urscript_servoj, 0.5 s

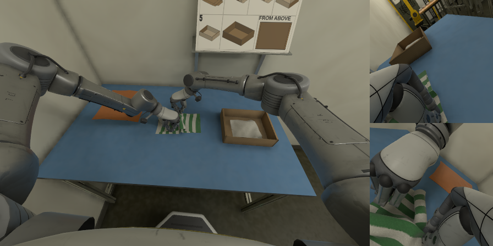R joints 80 21 -84 67 112 -44 -42, 687 95 847, 0 2 -100, -1 100 2, 0, tips 16 37 134, 21 50 134, 5 48 134, -11 52 131. L joints 83 53 -121 96 -12 17 82, 570 108 822, 0 -6 -100, -9 99 -6, 0, tips 16 -34 134, 20 -42 131, 7 -48 68, -11 -47 60. Torso joints 719. Base. Head 5 50. Camera 134 8 1413, 64 5 -77, 9 -100 0
servoj([1.3982, 0.3732, -1.4681, 1.1741, 1.9585, -0.7702, -0.7399]) # right
rq_move(255) # right
set_thumb([0.016, 0.037, 0.134]) # right
set_index([0.021, 0.050, 0.134]) # right
set_middle([0.005, 0.048, 0.134]) # right
set_ring([-0.011, 0.052, 0.131]) # right
servoj([1.4478, 0.9190, -2.1096, 1.6682, -0.2169, 0.3051, 1.4248]) # left
rq_move(255) # left
set_thumb([0.016, -0.034, 0.134]) # left
set_index([0.020, -0.042, 0.131]) # left
set_middle([0.007, -0.048, 0.068]) # left
set_ring([-0.011, -0.047, 0.060]) # left
set_torso([0.719])
set_base([0.000, 0.000, 0.0000])
set_head([0.0863, 0.8713])

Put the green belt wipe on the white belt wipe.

servoj([1.3988, 0.3730, -1.4688, 1.1745, 1.9579, -0.7697, -0.7389]) # right
set_thumb([0.018, 0.058, 0.126]) # right
set_index([0.021, 0.039, 0.130]) # right
set_middle([0.005, 0.044, 0.132]) # right
servoj([1.5611, 0.8711, -2.1827, 1.7263, -0.1989, 0.2172, 1.5466]) # left
set_thumb([0.022, -0.065, 0.120]) # left
set_index([0.024, -0.025, 0.119]) # left
set_middle([0.007, -0.049, 0.066]) # left
set_ring([-0.011, -0.047, 0.059]) # left
set_base([0.000, 0.000, -0.0005])
